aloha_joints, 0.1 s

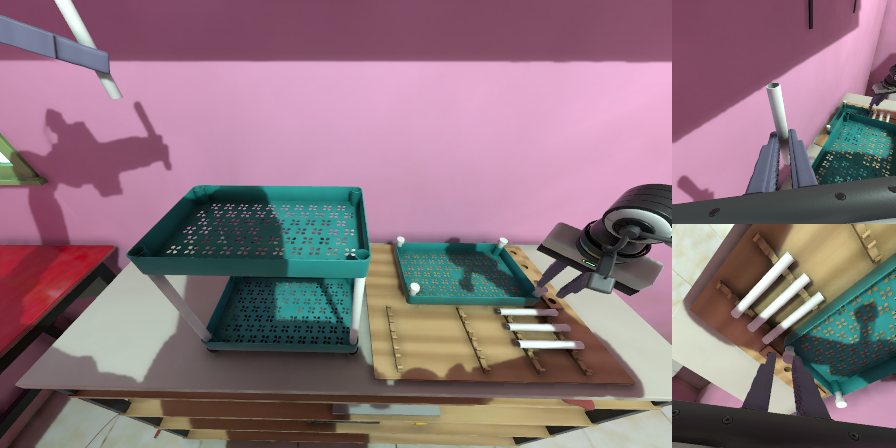R joints 97 80 -102 111 -111 83 -95, 447 -475 100, 22 -28 -94, 78 62 0, 24. L joints 117 73 -77 84 130 -73 150, 522 317 496, 57 -71 -42, -78 -63 0, 13. Torso joints 298. Base. Head 0 40. Camera 155 0 517, 77 0 -64, 0 -100 0
[2.035, 1.281, -1.344, 1.466, 2.275, -1.274, 2.622, 0.10, 1.696, 1.395, -1.777, 1.945, -1.943, 1.444, -1.652, 0.19, 0.298, 0.000, 0.000, 0.000, 0.001, 0.691]

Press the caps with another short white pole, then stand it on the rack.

[2.035, 1.281, -1.344, 1.466, 2.274, -1.273, 2.622, 0.00, 1.688, 1.388, -1.770, 2.006, -1.962, 1.531, -1.452, 0.19, 0.298, 0.000, 0.000, 0.000, 0.001, 0.691]
